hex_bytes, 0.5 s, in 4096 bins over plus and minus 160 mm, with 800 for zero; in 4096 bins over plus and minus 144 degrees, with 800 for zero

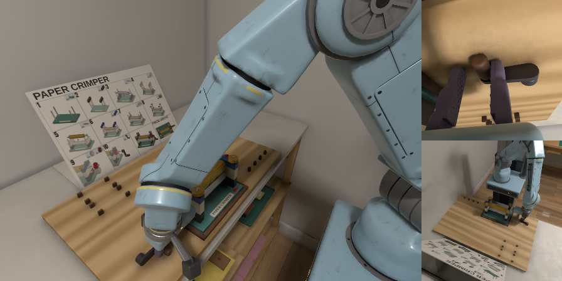R -94 443 285, -15 98 10, -59 0 -81, 30. Camera 1277, 1 52 85, 100 -2 0

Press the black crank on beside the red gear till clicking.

800807803800800800FFF
